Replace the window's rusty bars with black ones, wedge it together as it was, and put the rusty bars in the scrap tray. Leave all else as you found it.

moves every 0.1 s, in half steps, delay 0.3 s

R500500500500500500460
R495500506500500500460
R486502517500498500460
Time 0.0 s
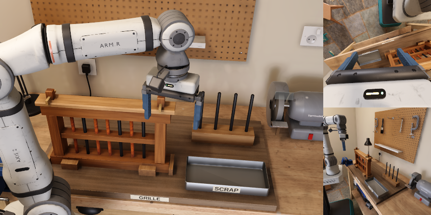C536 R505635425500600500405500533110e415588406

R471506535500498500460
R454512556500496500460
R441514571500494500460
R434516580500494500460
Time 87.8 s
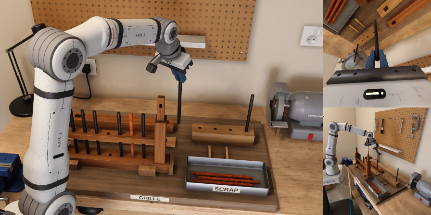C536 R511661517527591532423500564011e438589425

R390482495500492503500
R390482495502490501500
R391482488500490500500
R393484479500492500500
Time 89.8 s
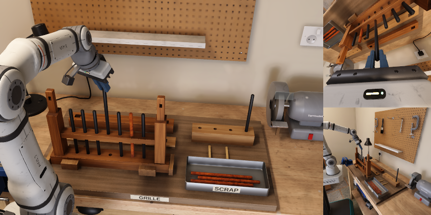C536 R455662500522591536415500552011e423589390

R500572500
R498554499
R498542499
R500534500
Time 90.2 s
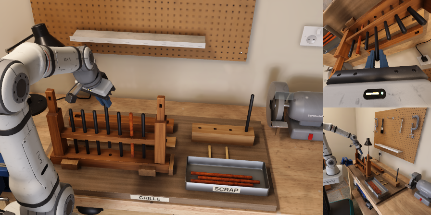C536 R455679500522591536415500552011e424588396

R500528500
R500522500
hold
R498502499
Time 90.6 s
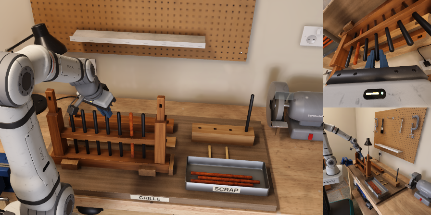C536 R455687500522591536415500552011e425588400

hold
hold
R500500500499500502510
hold
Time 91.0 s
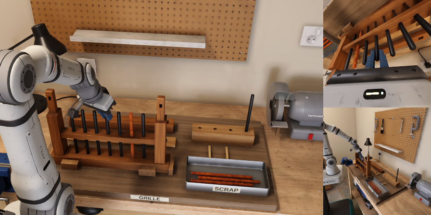C536 R455688500523591536415500552011e425588401

hold
R500500500500500500500
R500498500
R497488495
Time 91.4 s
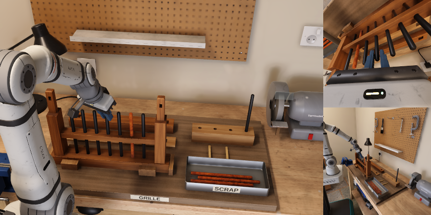C536 R455688500522591536415500552019e425588401

R495474491
R494458482
R499450479500500500504
R525462482
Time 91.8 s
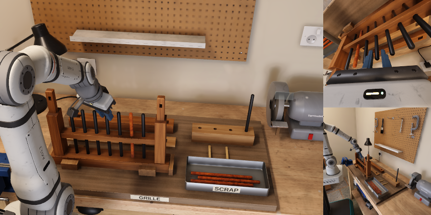C536 R455686499522591536415500552021e425588398

R554482490
R578500497
R584508499
R567520503
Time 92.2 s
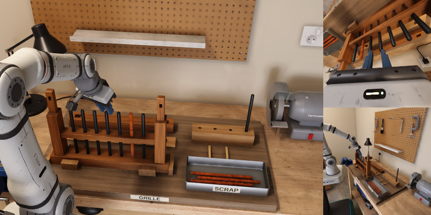C536 R458678495522591536415500552025e423589392

R544530510
R524532512
R512528510
R505516507
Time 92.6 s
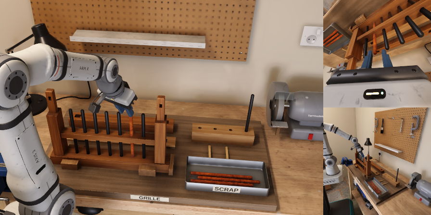C536 R474682496522591536415500552025e423588401

hold
hold
hold
R500500500500500500474
